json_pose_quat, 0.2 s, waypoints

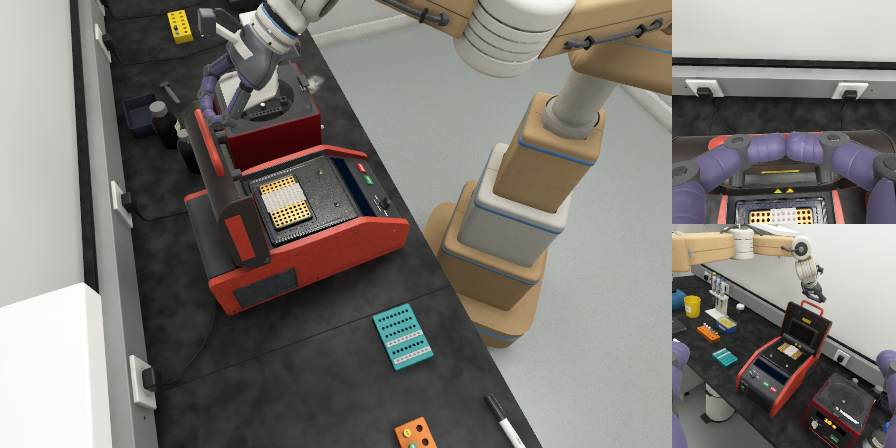R 260 -87 685, 19 96 -19, 97 -15 20, 126, tips 0 -74 146, 0 74 147. L 567 606 451, 53 51 -68, 73 -68 5, 0, tips 0 8 130, 0 -5 131. Camera 202 936 878, 23 -48 -85, -91 -42 -1
{"right": {"position": [0.260, -0.087, 0.685], "rotation": [0.352, -0.544, -0.549, -0.528], "gripper": 0.126, "thumb": [0.000, -0.074, 0.146], "index": [0.000, 0.074, 0.147]}, "left": {"position": [0.567, 0.606, 0.451], "rotation": [0.138, -0.835, -0.375, -0.378], "gripper": 0.000, "thumb": [0.000, 0.008, 0.130], "index": [0.000, -0.005, 0.131]}}

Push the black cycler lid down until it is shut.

{"right": {"position": [0.261, -0.087, 0.685], "rotation": [0.353, -0.544, -0.549, -0.528]}, "left": {"position": [0.598, 0.639, 0.424], "rotation": [0.159, -0.829, -0.370, -0.388], "thumb": [0.000, 0.006, 0.129], "index": [0.000, -0.002, 0.129]}}
